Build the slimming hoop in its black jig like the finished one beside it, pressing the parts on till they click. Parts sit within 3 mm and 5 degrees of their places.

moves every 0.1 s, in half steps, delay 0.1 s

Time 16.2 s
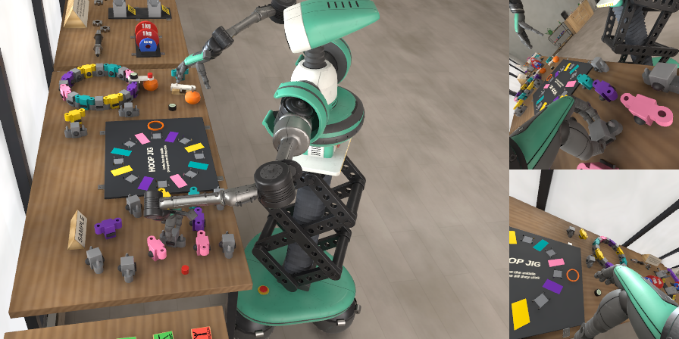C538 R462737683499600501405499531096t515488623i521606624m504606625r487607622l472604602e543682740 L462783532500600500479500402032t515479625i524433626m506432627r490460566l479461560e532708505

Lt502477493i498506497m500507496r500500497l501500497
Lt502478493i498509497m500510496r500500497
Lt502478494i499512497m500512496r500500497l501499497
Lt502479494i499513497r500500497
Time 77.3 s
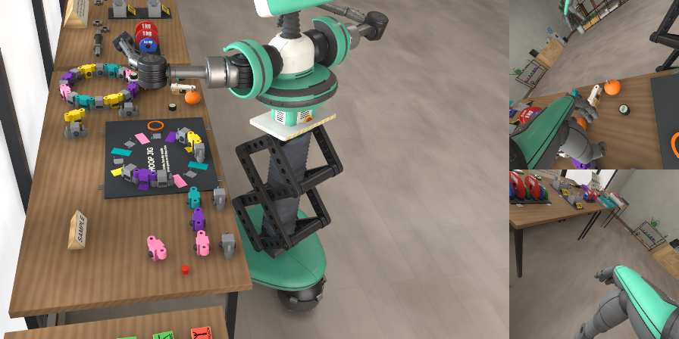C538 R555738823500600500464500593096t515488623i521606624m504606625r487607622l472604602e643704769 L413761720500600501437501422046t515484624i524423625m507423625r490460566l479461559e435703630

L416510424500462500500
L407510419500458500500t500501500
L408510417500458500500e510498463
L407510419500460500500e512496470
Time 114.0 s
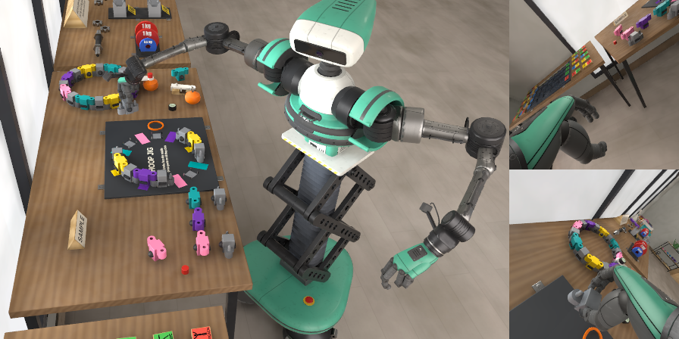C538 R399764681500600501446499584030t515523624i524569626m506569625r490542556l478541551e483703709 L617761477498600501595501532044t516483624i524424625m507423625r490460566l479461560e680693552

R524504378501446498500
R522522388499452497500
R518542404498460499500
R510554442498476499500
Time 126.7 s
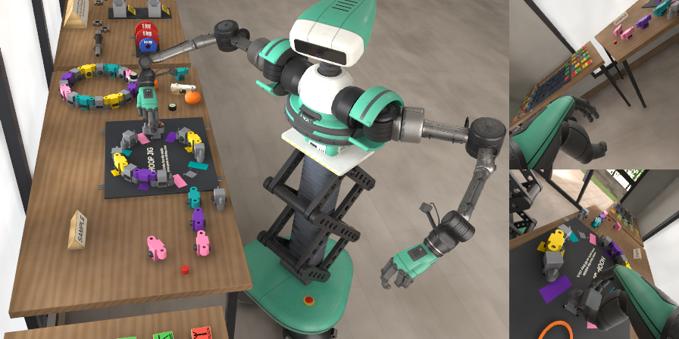C538 R426775668499600502522502402030t515524624i524569626m506569625r490543556l478542551e492704718 L617761477498600501595501532044t516483624i524424625m507423625r490460566l479461560e680693552

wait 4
R501498498
hold
hold
hold
R506500502
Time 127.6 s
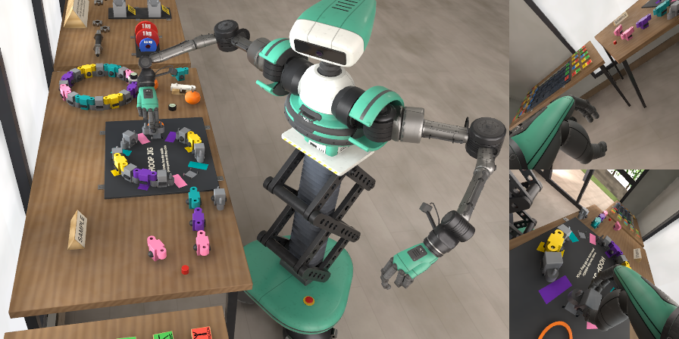C538 R426775668499600502522502402030t515524624i524569626m506569625r490543556l478542551e492704718 L617761477498600501595501532044t516483624i524424625m507423625r490460566l479461560e680693552

R511502504
R512502507
R512504507
R507510503
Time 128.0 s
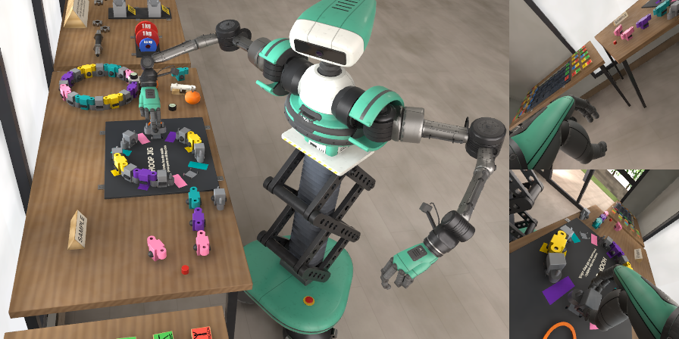C538 R428776669499600502522502402030t515524624i524569626m506569625r490543556l478542551e494704719 L617761477498600501595501532044t516483624i524424625m507423625r490460566l479461560e680693552

R504516501
R500518500
R500516500
R500516500
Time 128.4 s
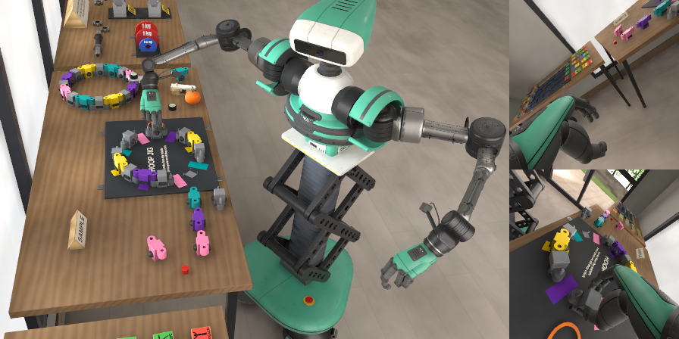C538 R429779670499600502522502402030t515523624i524569626m506569625r490543556l478542551e494704719 L617761477498600501595501532044t516483624i524424625m507423625r490460566l479461560e680693552

R500514500
hold
hold
hold
R500502500
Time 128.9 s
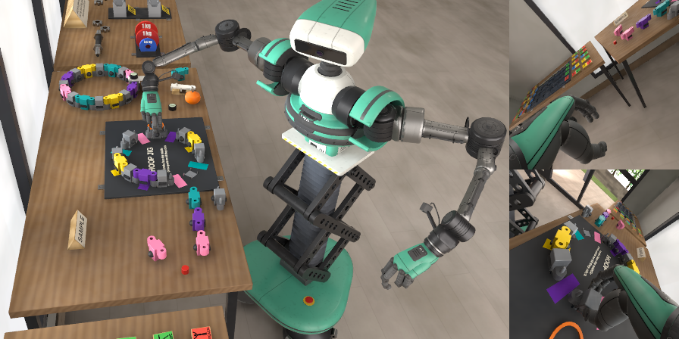C538 R429781670499600502522502402030t515523624i524568626m506569625r490543556l478542551e493704719 L617761477498600501595501532044t516483624i524424625m507423625r490460566l479461560e680693552

R500500500t501518496i499491498m499492497
R500498500t500506499i500497499m500497499
Rt500499500i500501500m500501500
Rt500499500i500501500
Rt500499500i500502500m500502500
Rt500498500i500502500m500502500
Rt500495500i500507500m500506500r500499501l500499501
Rr500499502
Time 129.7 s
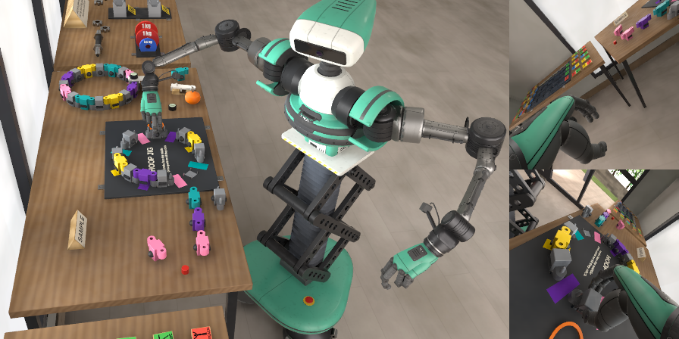C538 R429780670499600502522502402037t515520625i524572626m506572625r490543556l478542551e494704719 L617761477498600501595501532044t516483624i524424625m507423625r490460566l479461560e680693552

Rt500498500i500504500r500498506l500499504
Rr500499504l501499504
R501496498t500501500i500499500r500499506l501499506
R505474493499498502500r500499505e509504506
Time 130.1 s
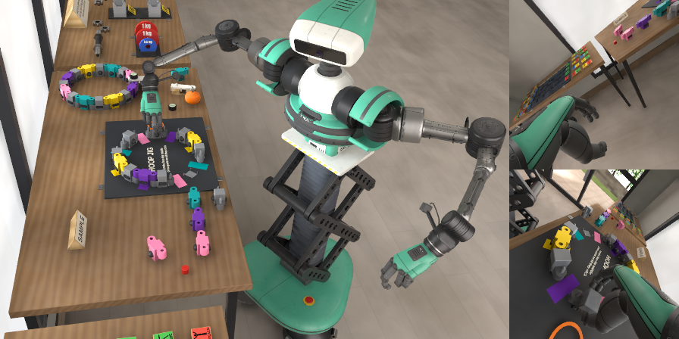C538 R429780670499600502522502402045t515516624i524577626m506576625r490541561l478540555e494704719 L617761477498600501595501532044t516483624i524424625m507423625r490460566l479461560e680693552

R512450485499492502500t500498500i500502500m500502500r500499503l500499504e513504511
R534442457500478500500t500496500i500504500m500504500r500500502l500500502e508502507
R555450425501464498500e495500496
R570474405501454498500t500498500r500500501
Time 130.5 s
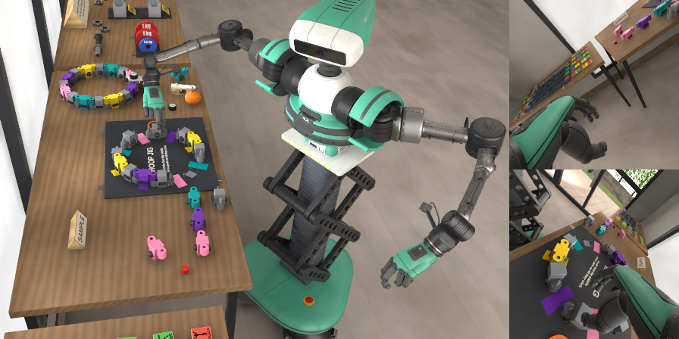C538 R434771663498600501532502405050t515514625i524579626m506579626r490540566l478539559e496705720 L617760477498600501595501532044t516483624i524424625m507423625r490460566l479461560e680694552

R574492398501450498500
R577500397499450497500
R575500396498450499500
R577500397498450499500
